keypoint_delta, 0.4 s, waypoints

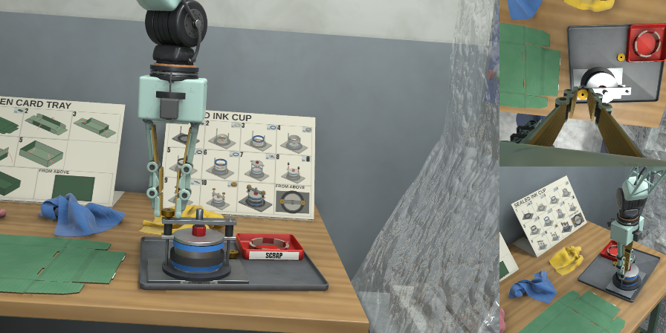R -134 306 1195, 1 100 0, 100 -1 -1, 25. Camera 451, 1 18 98, 100 -7 0

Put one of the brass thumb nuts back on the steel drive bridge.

R500501499494500524505500480
